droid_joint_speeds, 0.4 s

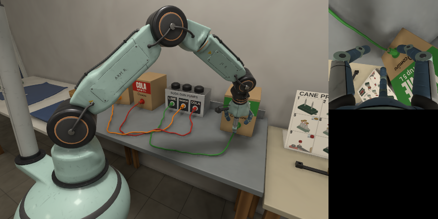R joints 42 39 83 29 40 -64, 503 -387 101, 35 0 -94, 94 4 35, 70, tips 0 -42 146, 38 22 147, -38 22 147. Torso joints 286. Base. Camera -274 -447 532, 78 45 -44, 49 -87 -2

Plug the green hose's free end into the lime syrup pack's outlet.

[0.18, -0.36, 0.32, 0.03, 0.12, -0.17, 0.44, 0.000, -0.003, 0.000, 0.000, 0.000, 0.000, 0.000, 0.000, 0.000, 0.000, 0.000, 0.000, 0.000]
